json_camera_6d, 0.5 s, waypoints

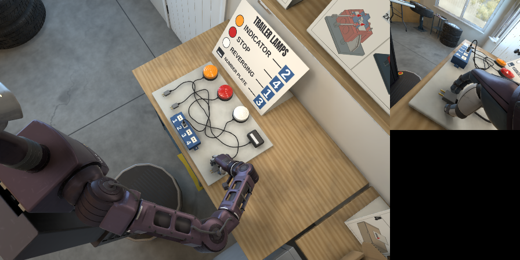R 92 162 1029, -19 45 87, -51 -81 30, 31, tips 12 18 104, 20 62 106, 5 61 105, -9 33 56, -18 33 50. Base. Camera 1056, -4 -33 -94
{"arm": {"position": [0.092, 0.162, 1.029], "rotation": [-0.837, 0.392, -0.382, -0.513, -0.805, 0.298], "gripper": 0.031, "thumb": [0.012, 0.018, 0.104], "index": [0.020, 0.062, 0.106], "middle": [0.005, 0.061, 0.105], "ring": [-0.009, 0.033, 0.056], "little": [-0.018, 0.033, 0.050]}, "base": [0.000, 0.000, 0.000]}

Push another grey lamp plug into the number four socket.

{"arm": {"position": [0.092, 0.162, 1.030], "rotation": [-0.836, 0.393, -0.382, -0.514, -0.804, 0.298], "gripper": 0.020, "thumb": [0.012, 0.023, 0.104], "index": [0.020, 0.056, 0.105], "middle": [0.005, 0.057, 0.105], "ring": [-0.009, 0.033, 0.056], "little": [-0.018, 0.033, 0.050]}, "base": [0.000, 0.000, 0.000]}
